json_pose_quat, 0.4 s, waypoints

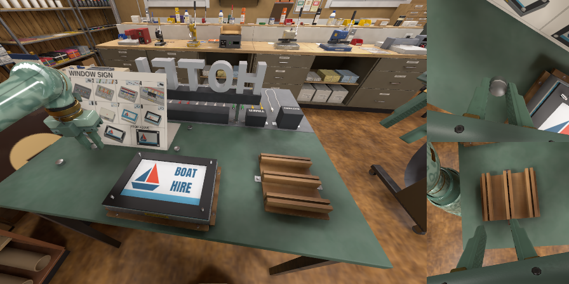R 399 -365 275, 1 44 -90, 100 0 1, 35. L 515 399 110, 0 2 -100, 14 -99 -2, 25. Base. Head 0 44. Camera 181 0 450, 72 0 -70, 0 -100 0
{"right": {"position": [0.399, -0.365, 0.275], "rotation": [0.157, -0.690, -0.688, -0.161], "gripper": 0.035}, "left": {"position": [0.515, 0.399, 0.110], "rotation": [0.010, -0.997, -0.071, -0.002], "gripper": 0.025}, "base": [0.000, 0.000, 0.000], "head": [0.001, 0.768]}

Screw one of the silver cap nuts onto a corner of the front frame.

{"right": {"rotation": [0.157, -0.689, -0.688, -0.162]}, "left": {"position": [0.543, 0.305, 0.106], "rotation": [0.004, -0.984, -0.180, -0.002], "gripper": 0.015}}
